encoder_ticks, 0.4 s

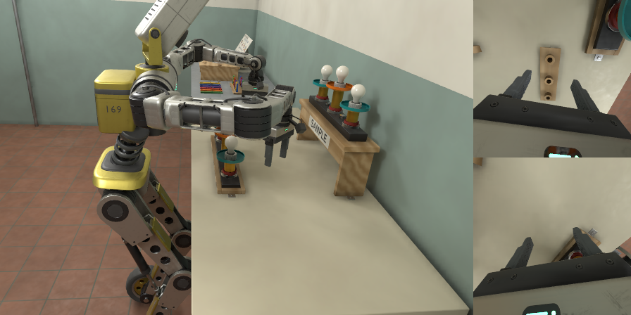R joints 98 36 -96 103 -84 87 111, 435 -128 122, 0 0 -100, -71 -71 0, 80. L joints 107 67 -108 99 -84 87 -68, 437 353 123, 0 -1 -100, -98 18 0, 79. Torso joints 378. Base. Camera 153 -1155 618, 13 89 -43, 99 -12 7
3161,2462,952,3217,1089,3036,3310,80,3263,2805,823,3178,1097,3034,1269,79,378,0,0,2048

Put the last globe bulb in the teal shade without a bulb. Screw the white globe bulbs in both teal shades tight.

done
